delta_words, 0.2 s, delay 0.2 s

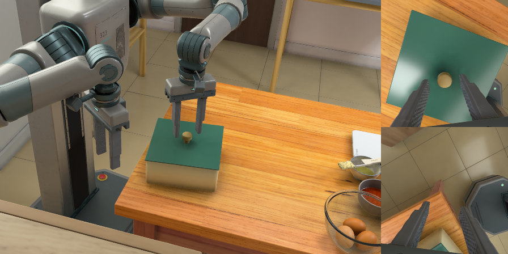R -153 755 891, 0 100 0, -62 -1 78, 56. L 45 787 1060, 0 100 0, -93 0 -36, 56. Base. Camera 917, 4 59 81, 100 -7 0

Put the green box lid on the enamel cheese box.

R right 0 tipaway 0 L left 17 up 50 away 49 tipaway 0 open 2 B500500500
